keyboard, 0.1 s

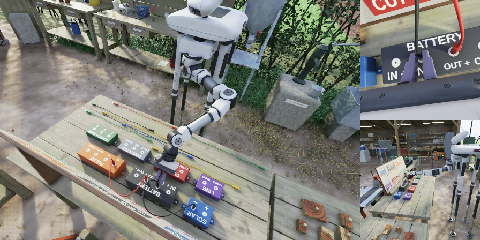R -30 759 332, -28 73 -62, -91 1 42, 11. Base. Camera 854, 7 71 71, 100 -9 0

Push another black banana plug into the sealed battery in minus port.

> r5 x11
